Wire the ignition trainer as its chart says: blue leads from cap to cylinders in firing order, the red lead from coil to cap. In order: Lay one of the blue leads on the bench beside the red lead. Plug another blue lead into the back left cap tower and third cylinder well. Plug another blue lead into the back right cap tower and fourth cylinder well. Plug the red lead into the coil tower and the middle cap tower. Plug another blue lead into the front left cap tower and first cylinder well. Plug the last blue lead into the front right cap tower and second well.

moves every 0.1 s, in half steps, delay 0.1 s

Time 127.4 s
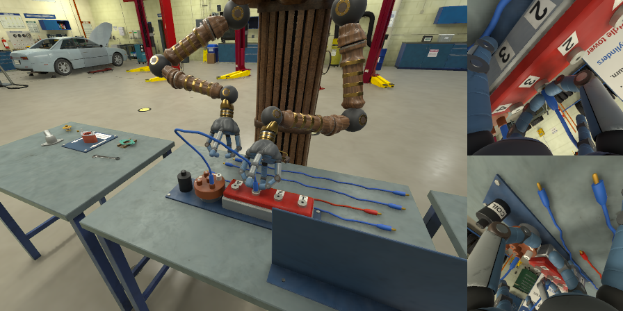C531 R485623452487586450597500475026t500477663i646500657m500523663r360500663e408537538 L518622395475569432593498463009t500514663i614500677m498485663r384500676e634590475

L500506500498500500500
hold
L502508502
L502512502
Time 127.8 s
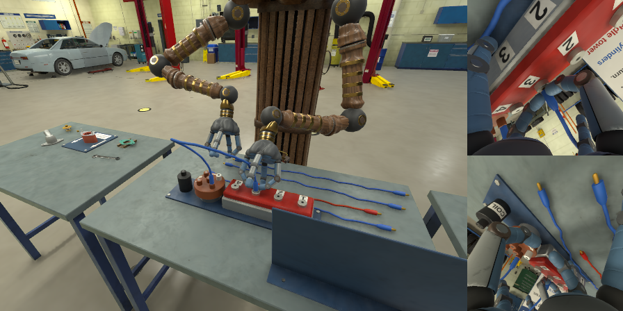C531 R485623451487586450597500475026t500477663i646500657m500523663r360500663e408537538 L518622395475570432593497463009t500514663i614500677m499485663r384500676e633591475

L500514500
hold
L500512498
hold
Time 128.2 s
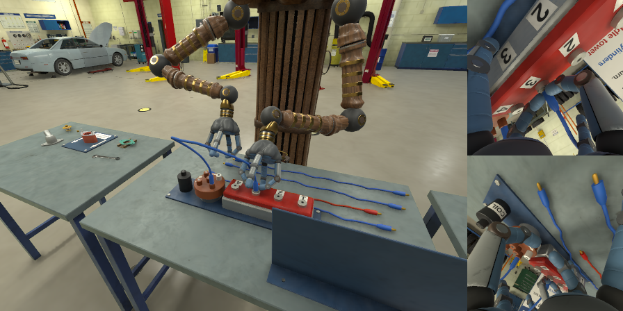C531 R485623452487586450597500475026t500477663i646500657m500523663r360500663e408537538 L518623395476570433593497463009t500514663i612500678m498485663r384500676e633591475

hold
hold
L500512498
L500514498
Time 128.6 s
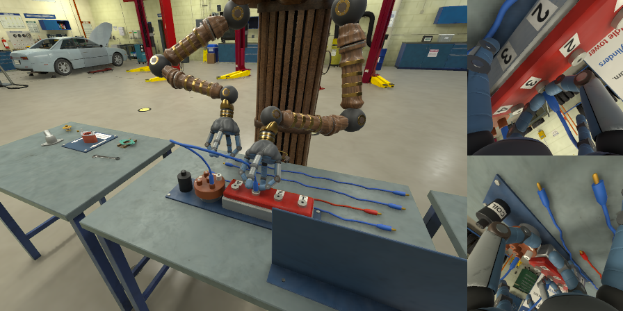C531 R485623451487586450597500475026t500477663i646500657m500523663r360500663e408537537 L518623395476571434593497463009t500514663i611500678m499485663r384500676e633591475

L500516498
L500520498
hold
hold
hold
